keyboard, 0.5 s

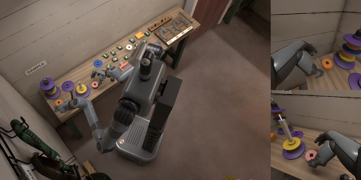R -242 1603 857, -43 84 -34, -62 0 79, 69, tips 17 4 124, 27 90 125, 6 90 125, -13 41 67. L -472 1575 635, -33 82 47, 82 0 57, 68, tips 17 -4 124, 27 -89 125, 6 -89 125, -13 -40 67. Base. Camera 1685, 4 90 44, 100 -4 0

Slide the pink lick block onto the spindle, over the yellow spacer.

R> a8 f22 s7 i1 index 0 0 -1
